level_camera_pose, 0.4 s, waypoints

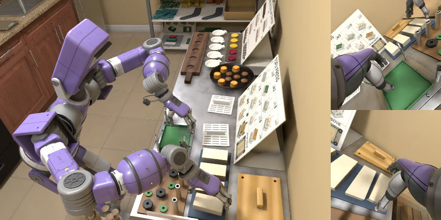R 61 869 545, 0 100 0, 94 1 -34, 96, tips 15 -18 120, 21 111 121, 4 112 122, -12 112 119. L -20 848 875, 2 100 -1, -90 2 43, 67, tips 15 -7 125, 24 -89 126, 6 -89 125, -10 -40 66. Base. Camera 936, -7 65 76, 99 10 0
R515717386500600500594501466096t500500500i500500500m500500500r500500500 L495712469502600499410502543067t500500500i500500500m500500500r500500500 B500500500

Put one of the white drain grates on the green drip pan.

Rt500499500 L504703469502600499425502566033t500483500i500519500m500520500r500500501
